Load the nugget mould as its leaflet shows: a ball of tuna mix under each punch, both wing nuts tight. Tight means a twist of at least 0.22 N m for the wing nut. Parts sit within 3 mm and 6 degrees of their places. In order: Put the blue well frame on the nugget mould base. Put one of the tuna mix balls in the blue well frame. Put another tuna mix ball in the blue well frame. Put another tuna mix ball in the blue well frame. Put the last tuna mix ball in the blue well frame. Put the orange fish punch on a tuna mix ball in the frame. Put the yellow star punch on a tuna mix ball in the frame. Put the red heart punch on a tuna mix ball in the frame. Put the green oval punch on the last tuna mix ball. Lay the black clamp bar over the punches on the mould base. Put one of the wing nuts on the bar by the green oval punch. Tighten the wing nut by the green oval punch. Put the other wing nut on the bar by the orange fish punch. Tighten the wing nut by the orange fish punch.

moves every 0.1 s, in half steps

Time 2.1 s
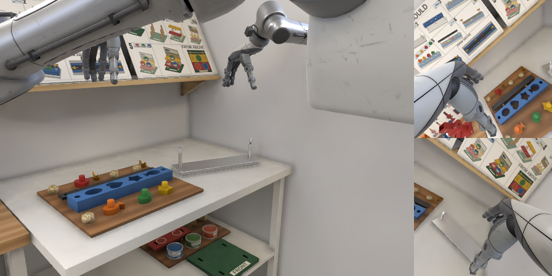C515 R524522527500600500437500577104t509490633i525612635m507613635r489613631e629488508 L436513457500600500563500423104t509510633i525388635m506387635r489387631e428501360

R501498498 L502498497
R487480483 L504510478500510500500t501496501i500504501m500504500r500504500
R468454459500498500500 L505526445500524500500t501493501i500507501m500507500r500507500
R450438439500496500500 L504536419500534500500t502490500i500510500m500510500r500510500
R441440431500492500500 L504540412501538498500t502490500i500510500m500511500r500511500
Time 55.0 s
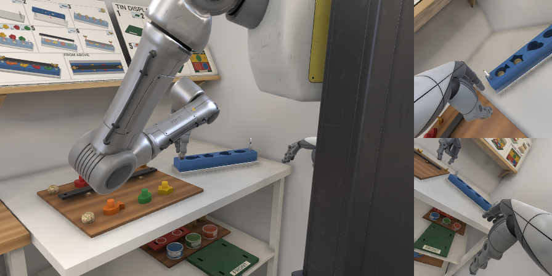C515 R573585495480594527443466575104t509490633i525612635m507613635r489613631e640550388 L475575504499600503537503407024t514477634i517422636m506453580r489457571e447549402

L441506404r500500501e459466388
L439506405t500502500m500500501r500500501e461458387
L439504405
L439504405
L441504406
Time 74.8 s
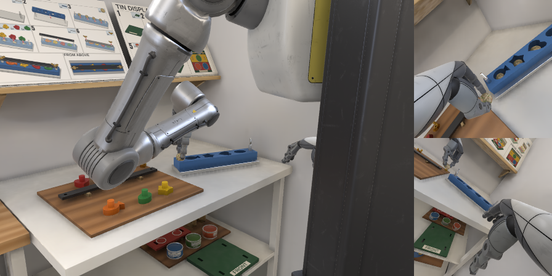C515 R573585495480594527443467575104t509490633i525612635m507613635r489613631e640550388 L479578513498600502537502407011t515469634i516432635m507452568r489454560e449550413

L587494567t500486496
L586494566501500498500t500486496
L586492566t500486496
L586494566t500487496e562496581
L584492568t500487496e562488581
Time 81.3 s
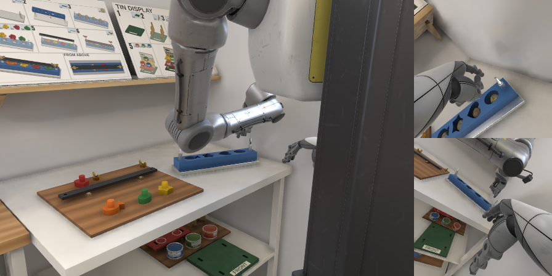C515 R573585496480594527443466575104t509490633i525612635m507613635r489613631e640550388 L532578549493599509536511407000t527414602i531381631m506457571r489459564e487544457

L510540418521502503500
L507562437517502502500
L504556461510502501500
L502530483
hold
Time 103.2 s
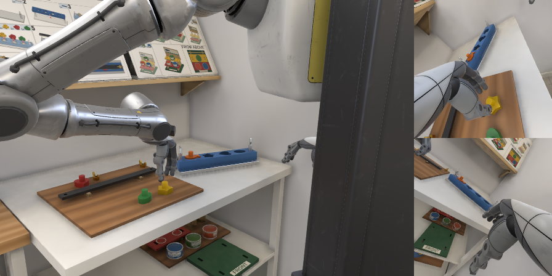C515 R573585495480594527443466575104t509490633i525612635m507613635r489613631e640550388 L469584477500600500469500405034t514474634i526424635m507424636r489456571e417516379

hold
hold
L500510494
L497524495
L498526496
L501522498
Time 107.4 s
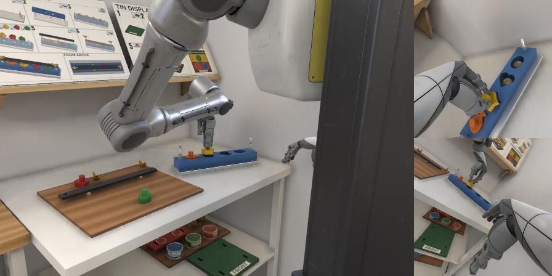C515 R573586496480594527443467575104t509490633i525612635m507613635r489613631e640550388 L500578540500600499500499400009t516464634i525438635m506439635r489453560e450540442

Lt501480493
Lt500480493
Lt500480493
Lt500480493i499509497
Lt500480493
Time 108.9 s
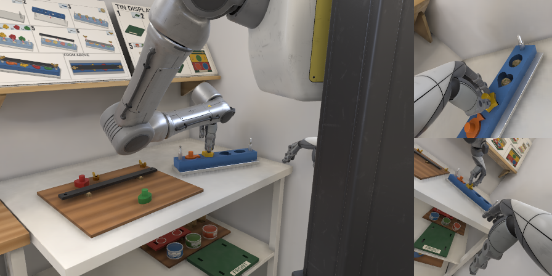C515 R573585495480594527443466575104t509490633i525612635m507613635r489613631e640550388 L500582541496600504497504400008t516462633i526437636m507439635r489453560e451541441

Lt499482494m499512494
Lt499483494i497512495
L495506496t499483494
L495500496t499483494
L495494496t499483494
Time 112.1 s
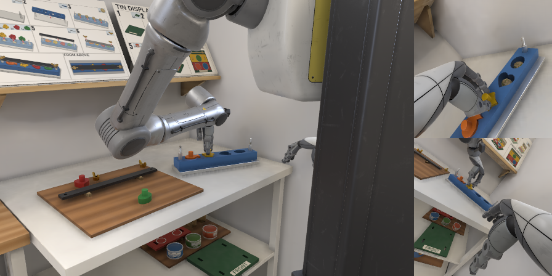C515 R573585495480594527443466575104t509490633i525612635m507613635r489613631e640550388 L499583540506600506499506400015t516467634i526435635m507436636r489453560e450542437

L500498497t498511500i500489500m500486499r500503507
Lt499508500r500503507
Lt500503500m500494500r500501507
Lt500499500
Lr500500503
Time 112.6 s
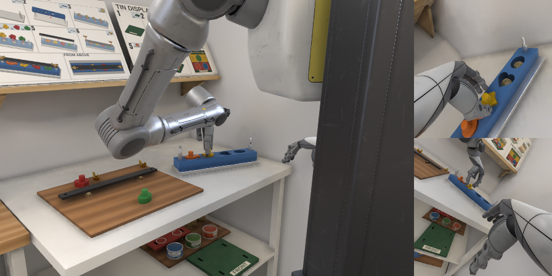C515 R573585495480594527443466575104t509490633i525612635m507613635r489613631e640550388 L499583540506600506499506400034t514475634i526425635m507424635r489456570e450542437

Lm500501500
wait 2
L498492496
L484460488500496500500
L464430477500490500500
L439440463499482502500
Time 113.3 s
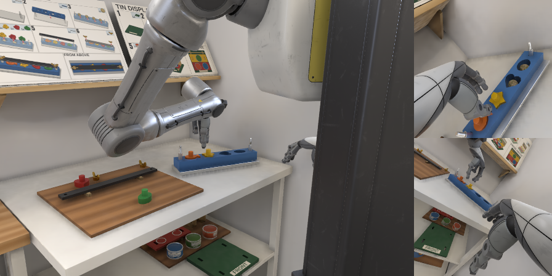C515 R573585496480594527443466575104t509490633i525612635m507613635r489613631e640550388 L494574537505600507504507400034t514474634i526425635m507424635r489456571e446541436

L418466451497478500500
L405486444497474500500e456490441
L404494443497474503500e459490438
L404498443497474503500e463490436
L405500444496472502500e468490436
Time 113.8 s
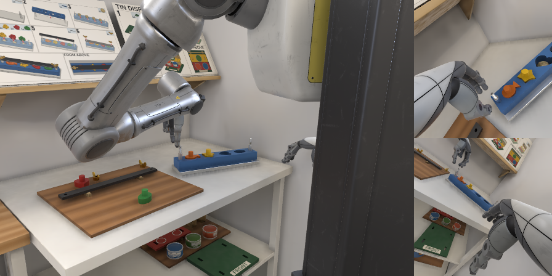C515 R573585495480594527443466575104t509490633i525612635m507613635r489613631e640550388 L469571523503600506527505404034t514474634i526425635m507424635r489456571e436538420

L405500444496472502500e470486437
L405498444497474503500
L405498444497474503500
L405498444497472500500
L405498444497472500500
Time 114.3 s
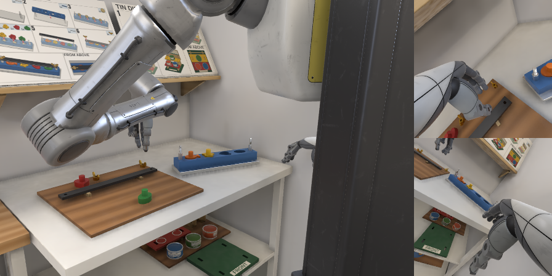C515 R573585495480594527443466575104t509490633i525612635m507613635r489613631e640550388 L444571509502600504550503413034t514474634i526425635m507424635r489456571e429535403

L405498444496474502500e476474445
L407498446497474503500e476472448
L407498446497474503500
L410500446496474502500
L411504447496474502500
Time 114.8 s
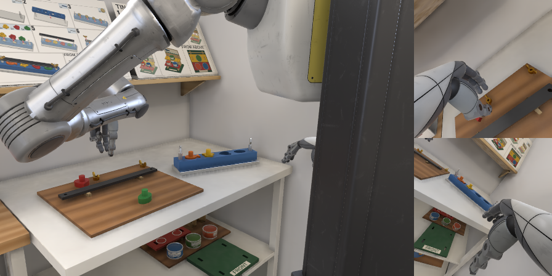C515 R573585495480594527443466575104t509490633i525612635m507613635r489613631e640550388 L418572494501600501569501428034t514474634i526425635m507424635r489456571e424528388

L418516451497476500500
L427530456499478502500
L448548468499484502500e509506481
L472560481499492502500e512514492
L489542491499496502500
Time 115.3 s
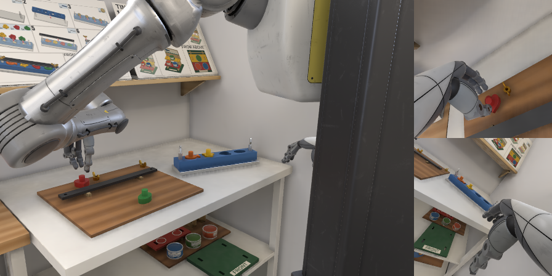C515 R573585495480594527443466575104t509490633i525612635m507613635r489613631e640550388 L404583486501600500579499438034t514474634i526425635m507424635r489456571e425528381

L500514497
hold
hold
hold
hold
L500510497
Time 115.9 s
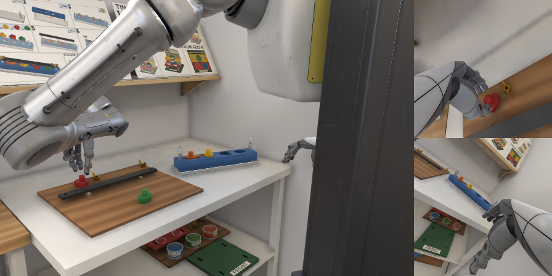C515 R573585495480594527443466575104t509490633i525612635m507613635r489613631e640550388 L404584486500600500579500439034t514474634i526425635m507424635r489456571e425529381

L498522496502502501500
L498526496
L500520497
L501512498
hold
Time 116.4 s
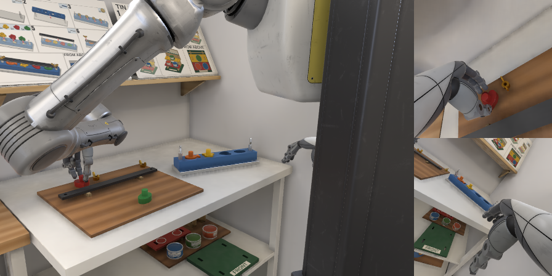C515 R573585495480594527443466575104t509490633i525612635m507613635r489613631e640550388 L403590485500600500578500438034t514474634i526425635m507424635r489456571e427531381

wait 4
L504496498
hold
hold
L501496498
hold
Lt500498500i500501500m500502500
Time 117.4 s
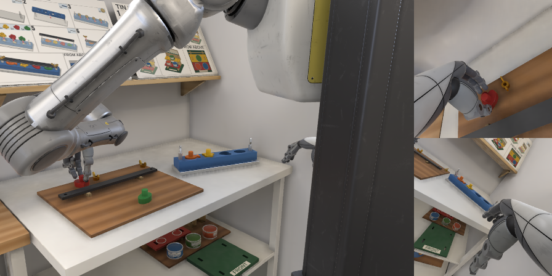C515 R573585495480594527443466575104t509490633i525612635m507613635r489613631e640550388 L403589485500600500578500438034t514474634i526425635m507424635r489456571e427531381

Lt501495500i500505500m500505500
Lm500505500
Lt501495500i500505500m500505500
Lt501496500i500505500m500505500
Lt501496500i500505500m500505500
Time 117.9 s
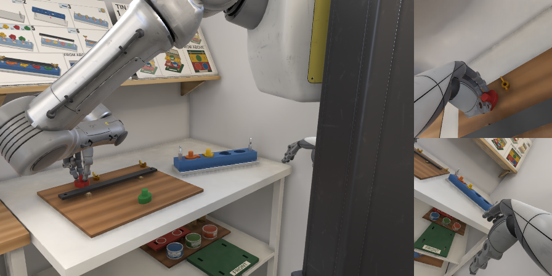C515 R573585495480594527443466575104t509490633i525612635m507613635r489613631e640550388 L403589485500600500578500438021t516468634i526431635m507431635r489456571e427531381

Lt501496500i500505500m500505500
Lt501496500i500505500m500505500
Lt501496500i500505500m500505500
Lt500501500i500505500m500503500
L503498500t500495499i499502499m500502499
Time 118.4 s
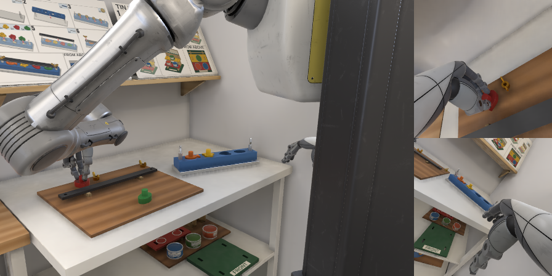C515 R573585495480594527443466575104t509490633i525612635m507613635r489613631e640550388 L403589485500600500578500438012t516465635i526437636m507437636r489456571e427531381

Lt501486496i498505498m499505497r500500498
Lt502477492i498507496m499508495r500500497
Lt502478492i498509496m499509495r500500497
L506492500499502502500t502479492i498511496m500510495r500500497
L522460506499508502500t502480493i498512496m500510496r500500497
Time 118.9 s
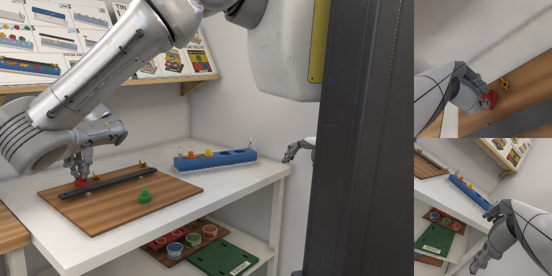C515 R573585495480594527443466575104t509490633i525612635m507613635r489613631e640550388 L403589486500600500578500438009t517462634i525437635m506438635r489456567e427531381

L542428513500516500500t501481493r500500497
L565436519500526500500t501480493r500499497e476470503
L584462525500534500500t501480493r500499497
L591482529498538499500t501480493r500499497
L593490530500540497500t501480492r500499497
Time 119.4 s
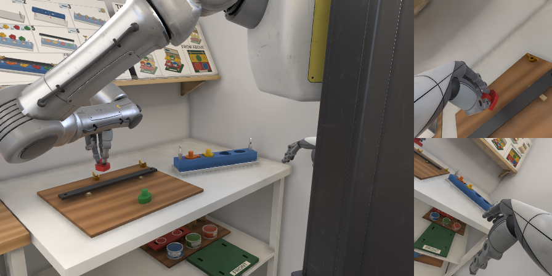C515 R573585495480594527443466575104t509490633i525612635m507613635r489613631e640550388 L420577491499600500561501420008t516462634i526437635m507438635r489455563e423527383

L593494530501540498500t501480492
L594494529501538498500t501480492r500499499
L594492529498538499500t501480493
L594492529498538499500t501480493e496502539
L593494527501540498500t501480493e496500541
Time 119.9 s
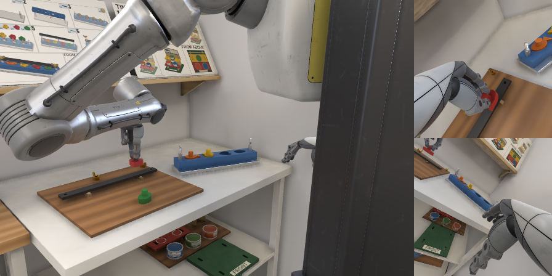C515 R573585495480594527443466575104t509490633i525612635m507613635r489613631e640550388 L444576499499600500530500404008t516462634i526437635m507438635r489454561e423528391

L594494529501540498500t501480493
L594494529500538497500t501480493
L593494530500538497500t501480493
L593492530501538498500t501480493
L593492530500538500500t501480493
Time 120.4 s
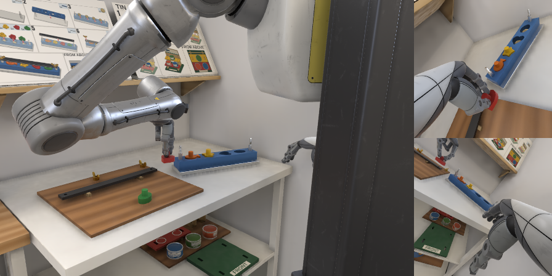C515 R573585495480594527443467575104t509490633i525612635m507613635r489613631e640550388 L468575507499600500495500400008t516462634i526437635m507438635r489454561e424530405

L594494529498540499500t501480492
L594494529500540497500t500480492
L591492529501538498500t500480493
L591492529500538500500t500480493
L593494533498538499500t500480493
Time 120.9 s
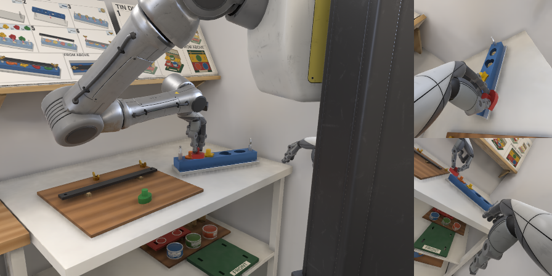C515 R573585495480594527443466575104t509490633i525612635m507613635r489613631e640550388 L492574515499600500460499408008t516462634i526437635m507438635r489454561e429531423

L592494537500538497500t500480493
L587496552501536498500t500480493
L580498567501534498500t500480493
L557500587500524500500t500480493
L534504598501512498500t500480493
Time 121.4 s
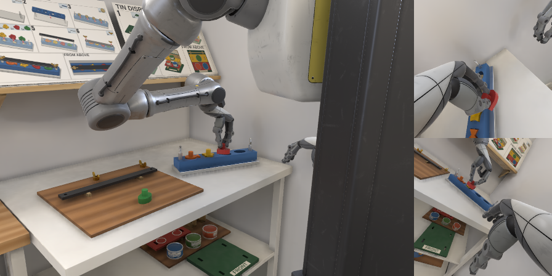C515 R573585495480594527443466575104t509490633i525612635m507613635r489613631e640550388 L513574531499600499434499425009t516462634i526437635m507438635r489454561e438527448

L515516595501504498500t500480493
L504526578t500480493
L499518544t500480493
L498506514t500480493
Lt500480493
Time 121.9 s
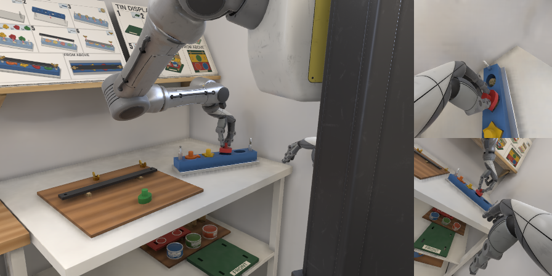C515 R573585496480594527443466575104t509490633i525612635m507613635r489613631e640550388 L515579548500600499433499426009t516462634i526437635m507438635r489454561e446525459

Lt500480493
Lt500480493
Lt499480493
L500500500t499480493
L500500500t499480493
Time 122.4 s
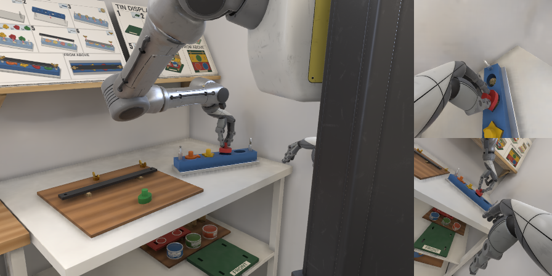C515 R573585495480594527443466575104t509490633i525612635m507613635r489613631e640550388 L515579548500600500433500426009t516462634i526437635m507438635r489454561e446525459

Lt499480493
L500498497t499480493
Lt499480493
Lt499480493
L500500497504504498500t499480493
L498504496510512498500t499480493
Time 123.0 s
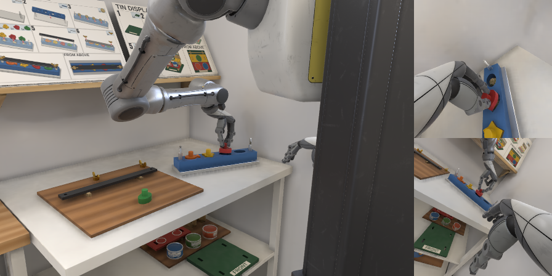C515 R573585495480594527443466575104t509490633i525612635m507613635r489613631e640550388 L515579548500600502431502427009t516462634i526437635m507438635r489454561e446525458

L497506495510514498500t499480493
L498506496507508498500t499480493
L501506496t499480493
L503506497t499480493
L501508498t499480493
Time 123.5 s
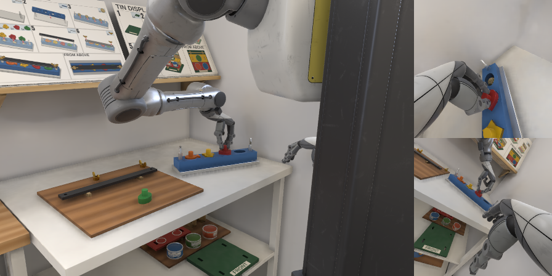C515 R573585495480594527443466575104t509490633i525612635m507613635r489613631e640550388 L514581547502600506428505431009t516462634i526437635m507438635r489454561e445526456

L501510498t499480493
L500508497t499480493
L500504497t498480493
Lt498480493
Lt498480493
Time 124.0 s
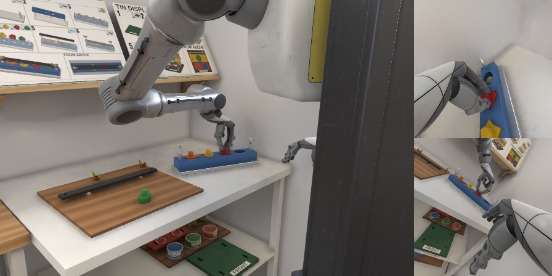C515 R573585495480594527443466575104t509490633i525612635m507613635r489613631e640550388 L514583547502600506428505431009t516462634i526437635m507438635r489454561e446527456

Lt498480493
Lt499490497i499505498m500505498
Lt500499500i500501500m500501500
Lt500501500i500499500m500499500
hold
Lt500500499i500499500m500499500
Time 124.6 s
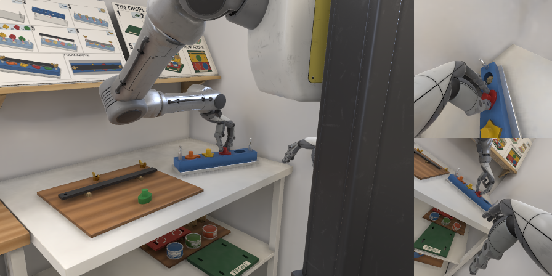C515 R573585495480594527443466575104t509490633i525612635m507613635r489613631e640550388 L514583547502600506428505431012t516465634i526436635m507436636r489454561e446527456

Lt500501500i500499500m500499500
Lt499505500i500495500m500495500
Lt499508500i500490499m500489499r500502505
Lt499509500i500489500m500488500r500503507
Li500493500m500493500r500502508
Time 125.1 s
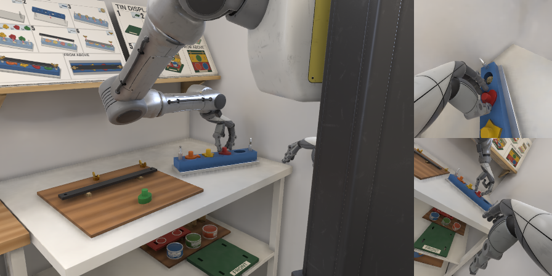C515 R573585495480594527443466575104t509490633i525612635m507613635r489613631e640550388 L514583547502600506428505431032t515473634i526425635m507425635r489456566e446527456

Lr500501506
hold
Lr500500502
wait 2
L501496498
L495476490500496500500
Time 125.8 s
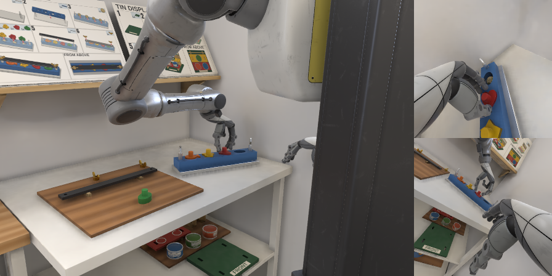C515 R573585495480594527443466575104t509490633i525612635m507613635r489613631e640550388 L514582547502600506428505431034t514475634i526424635m507424635r489457571e446527456

L484442476500490500500e468484485
L468436451500482500500
L452460427499472502500
L443488411497466500500
L440502408497464500500
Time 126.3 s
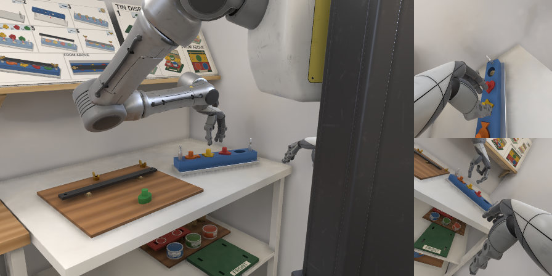C515 R573585495480594527443466575104t509490633i525612635m507613635r489613631e640550388 L503572531500600506445505417034t514475634i526424635m507424635r489457571e435528442

L440508408497464500500
L440508408497464500500
L440508408497464500500
L440508408497464500500
L440508408496462502500
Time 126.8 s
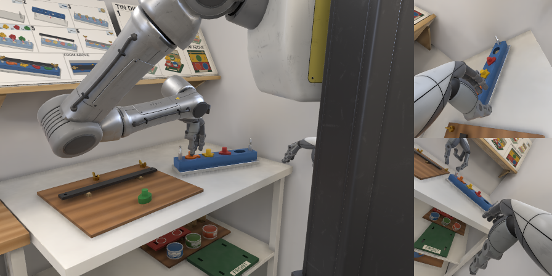C515 R573585495480594527443466575104t509490633i525612635m507613635r489613631e640550388 L487574508500600504475504403034t514475634i526424635m507424635r489457571e429534414

L440508408496462502500
L440508408497464500500
L440510408497464500500
L440510408497464500500
L441508406497462500500
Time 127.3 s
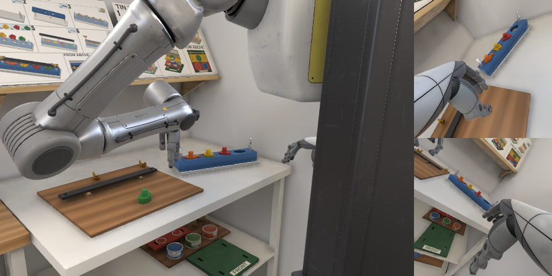C515 R573585495480594527443466575104t509490633i525612635m507613635r489613631e640550388 L471576484500600502508502400034t514475634i526424635m507424635r489457571e429534384

L441508409497464500500
L443510411497464500500e513472400
L447522417497468500500
L457538434497474500500
L473538455497482500500
